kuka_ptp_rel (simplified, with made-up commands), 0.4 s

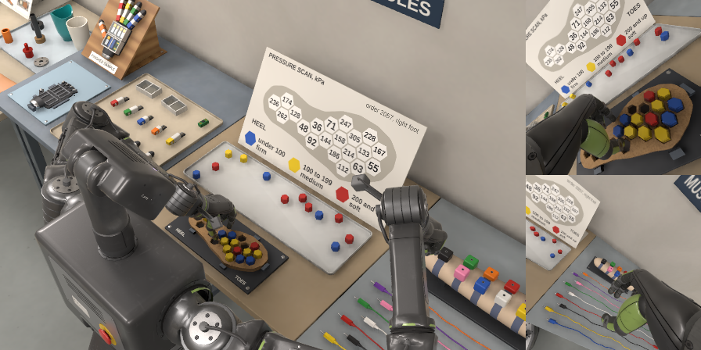R joints 109 73 -79 111 -90 94 -140, 423 -332 359, -18 3 -98, 98 -2 -18, 38, tips 15 21 124, 24 73 125, 6 73 125, -10 40 66, -21 39 59. L joints 76 54 -114 129 21 -70 98, 393 185 39, -1 0 -100, -100 -3 1, 20, tips 15 -22 124, 15 -71 125, 6 -43 72, -10 -41 62, -22 -41 57. Torso joints 467. Base. Camera -285 -708 1373, 48 51 -71, 70 -71 -4

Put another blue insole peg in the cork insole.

R: GRIP(37.6)
L: PTP_REL {A1 -0.47, A2 0.01, A3 -0.14, A4 -0.16, A5 -0.60, A6 0.13, A7 0.23}
L: GRIP(12.3)
L: SET_thumb({thumb_x 0.0, thumb_y -6.2, thumb_z 0.0})
L: SET_index({index_x 0.2, index_y 4.1, index_z 0.1})
L: SET_middle({middle_x 0.1, middle_y -1.1, middle_z 3.1})
L: SET_ring({ring_x 0.1, ring_y 1.1, ring_z 3.3})
L: SET_little({little_x 0.6, little_y 1.0, little_z 3.1})
